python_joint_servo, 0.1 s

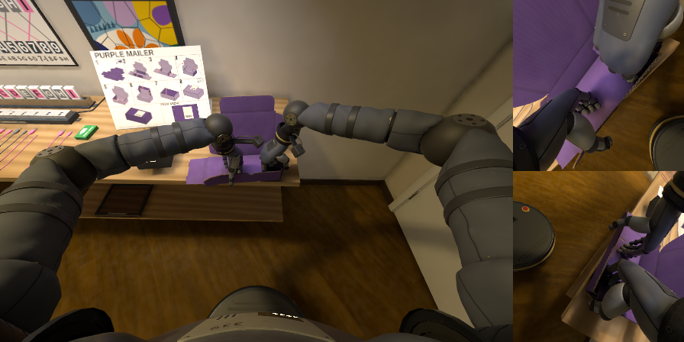R joints 85 26 -100 83 97 -63 -38, 532 -75 838, 1 -34 -94, -3 94 -35, 16, tips 16 27 123, 18 72 123, 6 44 71, -9 41 62, -21 39 56. L joints 72 29 -85 94 64 -79 55, 514 76 831, -39 7 -92, -90 19 40, 60, tips 15 -9 124, 21 -83 125, 3 -85 125, -13 -85 122, -28 -87 109. Torso joints 657. Base. Head 0 52. Camera 120 0 1362, 62 0 -79, 0 -100 0
right.servo_j([1.480, 0.448, -1.751, 1.446, 1.700, -1.106, -0.658])
right.gripper.move(0.016)
right.move_thumb(0.016, 0.027, 0.123)
right.move_index(0.018, 0.072, 0.123)
right.move_middle(0.006, 0.044, 0.071)
right.move_ring(-0.009, 0.041, 0.062)
right.move_little(-0.021, 0.039, 0.056)
left.servo_j([1.265, 0.509, -1.488, 1.648, 1.115, -1.377, 0.952])
left.gripper.move(0.060)
left.move_thumb(0.015, -0.009, 0.124)
left.move_index(0.021, -0.083, 0.125)
left.move_middle(0.003, -0.085, 0.125)
left.move_ring(-0.013, -0.085, 0.122)
left.move_little(-0.028, -0.087, 0.109)
torso.move(0.657)
base.move(0.000, 0.000, 0.000)
head.move(0.001, 0.908)

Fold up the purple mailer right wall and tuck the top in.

right.servo_j([1.475, 0.440, -1.747, 1.424, 1.712, -1.109, -0.675])
right.gripper.move(0.000)
right.move_thumb(0.019, 0.060, 0.111)
right.move_index(0.019, 0.044, 0.115)
right.move_middle(0.006, 0.044, 0.068)
right.move_ring(-0.010, 0.041, 0.060)
right.move_little(-0.020, 0.040, 0.055)
left.servo_j([1.248, 0.488, -1.502, 1.601, 1.134, -1.376, 0.922])
left.gripper.move(0.075)
left.move_index(0.024, -0.109, 0.121)
left.move_middle(0.003, -0.088, 0.126)
left.move_little(-0.028, -0.086, 0.109)
torso.move(0.656)
head.move(-0.001, 0.908)
